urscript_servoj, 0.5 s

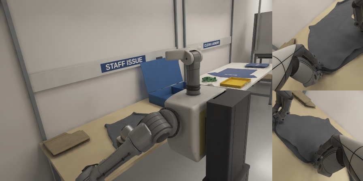R joints 42 38 -78 133 6 -95 86, 483 -52 816, 7 1 -100, 99 14 7, 0, tips 19 50 130, 25 61 134, 6 60 133, -11 59 131. L joints 31 48 -65 136 8 -86 75, 498 140 816, 7 -1 -100, -99 14 -7, 0, tips 19 -48 130, 24 -63 135, 6 -61 134, -12 -60 132. Torso joints 688. Base. Camera -383 705 1549, 74 -61 -29, -66 -75 -11
servoj([0.7339, 0.6618, -1.3551, 2.3257, 0.1125, -1.6531, 1.5032]) # right
rq_move(255) # right
set_thumb([0.019, 0.050, 0.130]) # right
set_index([0.025, 0.061, 0.134]) # right
set_middle([0.006, 0.060, 0.133]) # right
set_ring([-0.011, 0.059, 0.131]) # right
servoj([0.5433, 0.8462, -1.1318, 2.3709, 0.1403, -1.4943, 1.3088]) # left
rq_move(255) # left
set_thumb([0.019, -0.048, 0.130]) # left
set_index([0.024, -0.063, 0.135]) # left
set_middle([0.006, -0.061, 0.134]) # left
set_ring([-0.012, -0.060, 0.132]) # left
set_torso([0.688])
set_base([0.000, 0.000, 0.0000])

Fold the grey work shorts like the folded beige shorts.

servoj([0.7342, 0.6612, -1.3539, 2.3195, 0.1146, -1.6481, 1.5016]) # right
set_thumb([0.020, 0.067, 0.123]) # right
set_index([0.023, 0.046, 0.129]) # right
set_middle([0.006, 0.053, 0.131]) # right
set_ring([-0.011, 0.057, 0.131]) # right
servoj([0.5446, 0.8447, -1.1308, 2.3618, 0.1426, -1.4880, 1.3068]) # left
set_thumb([0.019, -0.066, 0.123]) # left
set_index([0.023, -0.048, 0.130]) # left
set_middle([0.006, -0.055, 0.132]) # left
set_ring([-0.012, -0.058, 0.132]) # left
set_base([0.000, 0.000, -0.0001])
